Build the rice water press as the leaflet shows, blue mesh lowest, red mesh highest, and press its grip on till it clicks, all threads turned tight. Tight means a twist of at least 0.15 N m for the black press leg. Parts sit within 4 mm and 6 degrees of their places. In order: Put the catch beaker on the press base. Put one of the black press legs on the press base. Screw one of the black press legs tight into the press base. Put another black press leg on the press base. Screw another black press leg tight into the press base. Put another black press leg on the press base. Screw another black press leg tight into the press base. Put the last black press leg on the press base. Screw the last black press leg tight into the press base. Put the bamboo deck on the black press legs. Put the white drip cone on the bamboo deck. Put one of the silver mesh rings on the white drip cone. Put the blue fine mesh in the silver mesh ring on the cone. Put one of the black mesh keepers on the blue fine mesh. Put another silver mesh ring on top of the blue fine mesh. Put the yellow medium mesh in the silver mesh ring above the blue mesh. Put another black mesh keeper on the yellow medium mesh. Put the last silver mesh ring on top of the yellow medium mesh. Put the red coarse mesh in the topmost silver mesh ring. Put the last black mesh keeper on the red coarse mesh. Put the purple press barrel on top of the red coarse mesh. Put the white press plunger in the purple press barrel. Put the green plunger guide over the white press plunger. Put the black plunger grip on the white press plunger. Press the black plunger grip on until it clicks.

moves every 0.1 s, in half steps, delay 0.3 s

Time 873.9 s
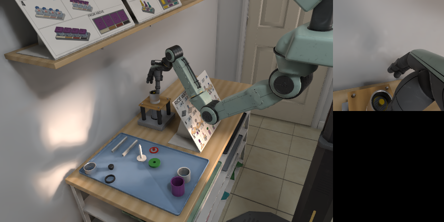C532 R474659570474596493463497593115t520487647i531625649m508625650r487549579e548667507

R463502409501494499500t500511500i500490500m500489500
R459510407500494500500t500510500i500490500m500489500
R458516409500496500500t500510500i500495500m500495500
R455522411t500505500i500496500m500495500
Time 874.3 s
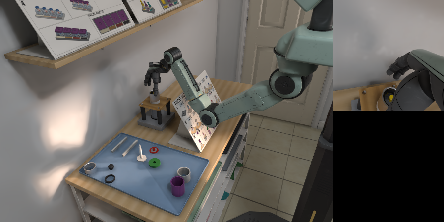C532 R471658560474596493461496592103t520494649i531615650m508617650r487549579e546669501

R452524412500498500500t500501500i500501500m500499500
R448528416500496500500t500509500i500495500m500494499r500500499
R448534419t500501500i500499500m500499500r500500501
R445538422500498500500t500506500i500497500m500497500r500499500
